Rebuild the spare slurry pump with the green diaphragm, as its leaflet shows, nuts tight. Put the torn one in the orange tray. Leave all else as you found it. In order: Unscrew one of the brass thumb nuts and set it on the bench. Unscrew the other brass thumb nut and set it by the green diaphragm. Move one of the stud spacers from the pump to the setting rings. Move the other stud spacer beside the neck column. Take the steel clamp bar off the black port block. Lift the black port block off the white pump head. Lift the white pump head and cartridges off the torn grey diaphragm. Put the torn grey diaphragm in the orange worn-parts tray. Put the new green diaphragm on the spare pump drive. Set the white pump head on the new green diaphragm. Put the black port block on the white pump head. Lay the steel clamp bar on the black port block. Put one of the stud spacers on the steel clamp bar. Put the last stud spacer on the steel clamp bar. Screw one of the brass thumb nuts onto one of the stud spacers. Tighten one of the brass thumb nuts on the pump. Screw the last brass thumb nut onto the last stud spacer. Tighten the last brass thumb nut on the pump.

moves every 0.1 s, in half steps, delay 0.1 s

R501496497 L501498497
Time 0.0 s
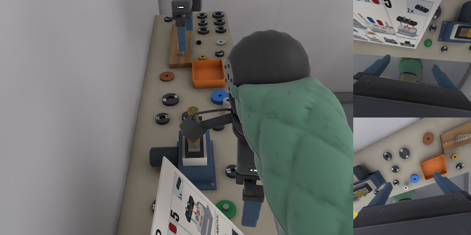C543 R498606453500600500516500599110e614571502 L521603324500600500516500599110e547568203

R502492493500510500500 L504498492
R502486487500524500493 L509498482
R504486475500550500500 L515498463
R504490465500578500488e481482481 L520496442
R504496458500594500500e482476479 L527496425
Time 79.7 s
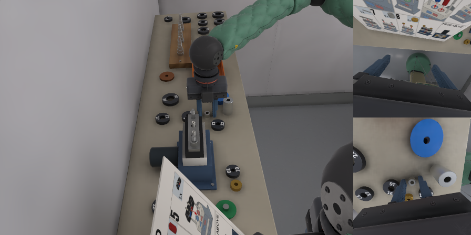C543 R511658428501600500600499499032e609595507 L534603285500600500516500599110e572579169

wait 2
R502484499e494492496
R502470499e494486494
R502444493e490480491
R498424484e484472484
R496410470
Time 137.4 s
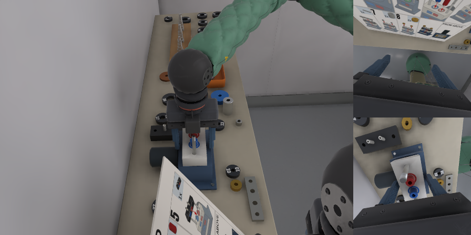C543 R500639381500600500600500498071e580577479 L534603285500600500516500599110e572580169

R503498503
hold
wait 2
R503486501
R503470501
R501446504500496500500
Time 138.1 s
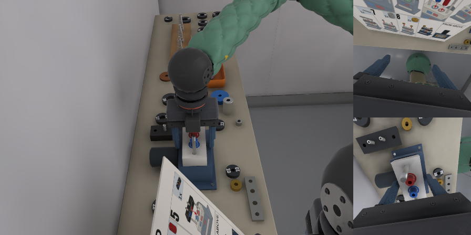C543 R500639381500600500600500498072e580577479 L534603285500600500516500599110e572580169

R498426507500490500497
R495414515500478500500e501478491
R489416523500464500500e504478494
R482434534500450500500e502494499
R480462541500438500495e497514503
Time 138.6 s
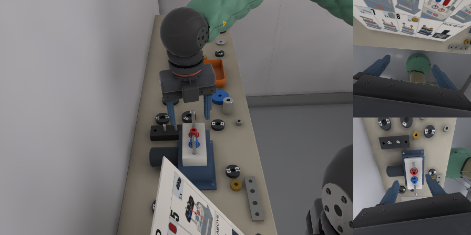C543 R498620384500600500599500515069e582570478 L534603284500600500516500599110e572579169

R477490544500434500500e494526506
R477506544500434500497e493532509
R477520544500432500500e493536509
R477528544501432502496e493538509
R479536543501432502500e493542511
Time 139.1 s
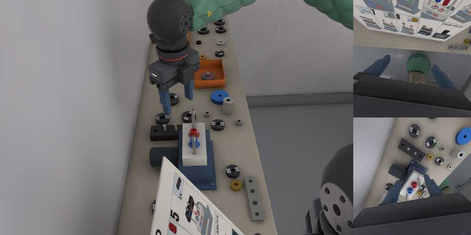C543 R491619396500600500568500574057e583575482 L534603285500600500516500599110e572579169

R479542543500432500497e491546510
R479554543500432500500e493548511
R479564541500436500500e493548509
R484570533500450500500e491544505
R491570522500466500500
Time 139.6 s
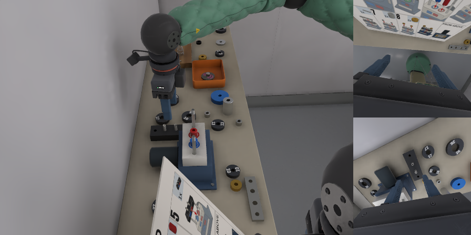C543 R485634407500600500513500599054e583586486 L534603285500600500516500599110e572579169

R498552511501484502500
R499530504501494502500
R503512501
hold
hold
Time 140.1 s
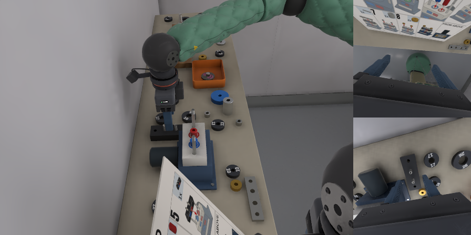C543 R484644409500600500501500600054e583592488 L534603285500600500516500599110e572579169

hold
R501510502
R501526502
R501542502
R502552499
R503544501
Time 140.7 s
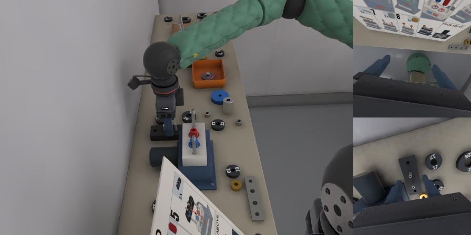C543 R484652409500600501501499600054e583595488 L534603285500600500516500599110e572580169

R503524501
R503510501
hold
R503498501
R503498501500500500460
R503498501500500500460
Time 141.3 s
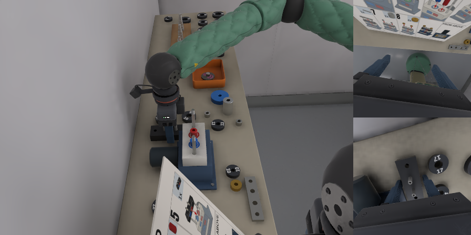C543 R484657409500600501501499600054e583599488 L534603285500600500516500599110e572579169

R502496499498500501460
R502496499498500501460
R503496501500500500490
R503496501500500500490
R503496501500500500490
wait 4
R501486502
R503470501
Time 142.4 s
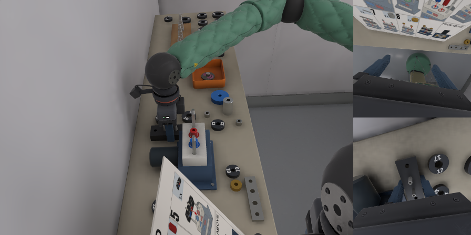C543 R484657409500600500501500600042e583599488 L534603285500600500516500599110e572580169

R504446499500502500500e494476489
R506424500500504500500
R512406498500508500500
R519402493500512500500
R528400490500520500500
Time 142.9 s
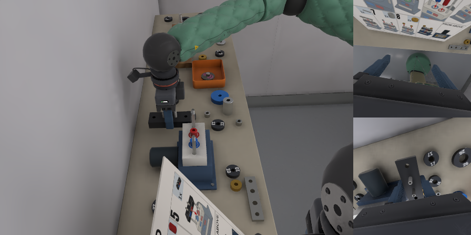C543 R485642409500600500504500600042e584591488 L534603285500600500516500599110e572580169

R540408486500528500500e509458495
R553414481500538500500e515456499
R566424477500548500500e518460502
R577442473500556500500e522468507
R584458468499562498500e522476509
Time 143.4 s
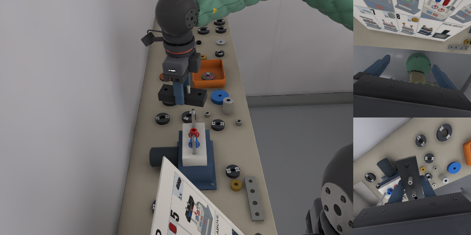C543 R495620405500600500530500595042e589579489 L534603285500600500516500599110e572579169

R577474466499566498500e517480505
R560486466499564498500e511480500
R531492462500566500500e493478486
R504494456500568500500e475480471
R475494452500566500500e459480455
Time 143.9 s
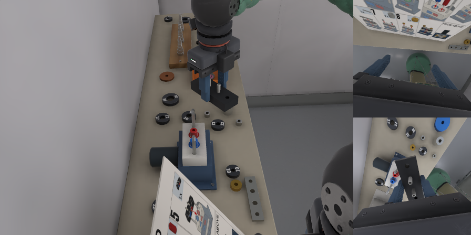C543 R513612394500600501582500557042e594571490 L534603285500600500516500599110e572579169

R455496450498566501500e454478448
R446502455498560501500e450482443
R449510463500550500500
R469516479501530502500
R492518494
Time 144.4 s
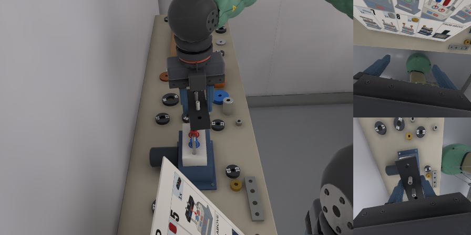C543 R502613382501600500600499503042e584565477 L534603284500600500516500599110e572580169

R501512504
R503502503
hold
R502496499
hold
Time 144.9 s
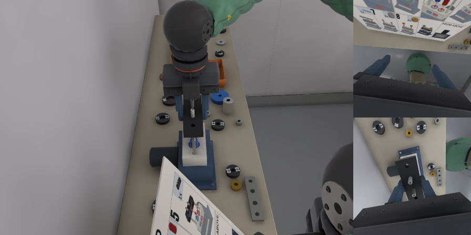C543 R500616381500600500600500499042e583566477 L534603285500600500516500599110e572579169

hold
hold
hold
R503496503
hold
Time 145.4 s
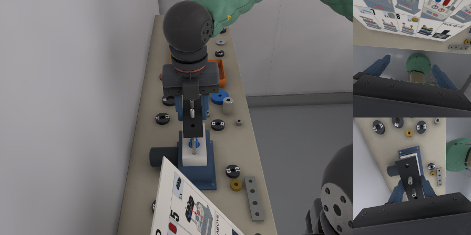C543 R500616381500600500600500499042e583566477 L534603285500600500516500599110e572579169

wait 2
R503504501500502500500
R504512501
R504518501
R503520501
R503530501
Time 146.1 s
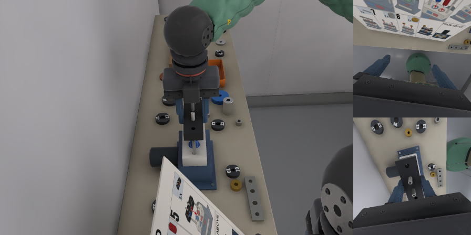C543 R500618381500600500600500498042e583567477 L534603284500600500516500599110e572580169

R503540501
R503538501e486520496
R503528501e490514497
R503520501e490514497
R503516503e491516499
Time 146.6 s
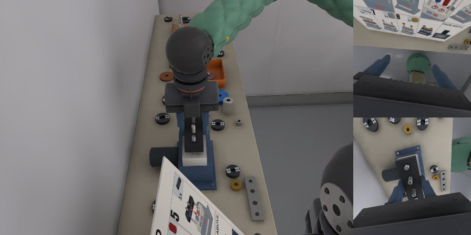C543 R500628381500600500600500498042e582571478 L534603285500600500516500599110e572579169

R503514503e490514497
R503512501e490512495
R503506501
hold
hold
